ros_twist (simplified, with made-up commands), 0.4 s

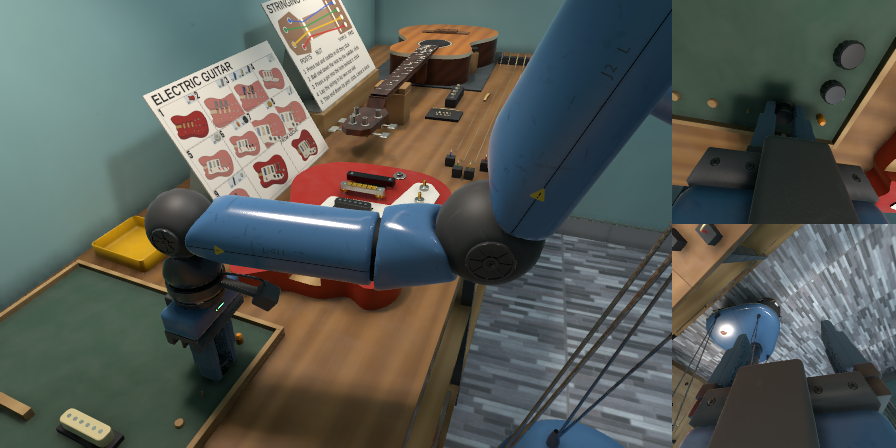R 357 -383 118, 0 0 -100, -5 -100 0, 94. L 447 450 25, 0 0 -100, 37 -93 0, 24. Base. Camera 8 630 529, 61 -57 -55, -70 -71 -4

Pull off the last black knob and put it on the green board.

right_twist: {linear: {x: 0.000, y: 0.000, z: 0.000}, angular: {x: 0.00, y: 0.00, z: 0.00}}
right_gripper: {position: 0.094}
left_twist: {linear: {x: 0.000, y: 0.000, z: 0.000}, angular: {x: 0.00, y: 0.00, z: 0.00}}
left_gripper: {position: 0.037}
cmd_vel: {linear: {x: 0.000, y: 0.000}, angular: {z: 0.000}}
